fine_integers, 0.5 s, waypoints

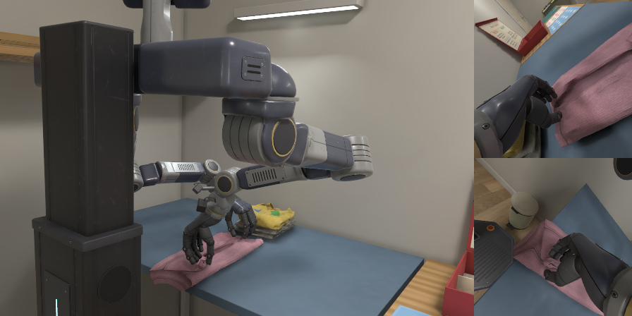R 275 98 43, 4 -16 -99, -16 97 -17, 32, tips 15 23 124, 21 70 125, 4 70 125, -13 71 122, -28 73 109. L 538 171 30, 5 -15 -99, -8 99 -15, 30, tips 15 -24 124, 21 -69 125, 4 -69 125, -12 -70 122, -28 -72 109. Base. Camera -482 -603 484, 78 61 -16, 62 -78 4
27533,9818,4299,-2570,30895,-2602,3184,1498,2340,12432,2082,7015,12543,400,7035,12525,-1273,7059,12174,-2782,7289,10948,53824,17065,2958,-1276,30899,-2334,2999,1500,-2412,12425,2101,-6927,12528,382,-6895,12498,-1239,-6977,12186,-2754,-7166,10931,0,0,0

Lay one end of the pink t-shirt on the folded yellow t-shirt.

27797,7485,4244,-2575,30897,-2629,3189,1511,2314,12435,2079,7029,12544,403,7042,12521,-1270,7020,12172,-2777,7308,10948,54011,15488,3025,-1277,30890,-2331,3002,1543,-2468,12395,2094,-6865,12522,385,-6903,12494,-1235,-6924,12188,-2757,-7103,10933,-4,0,0
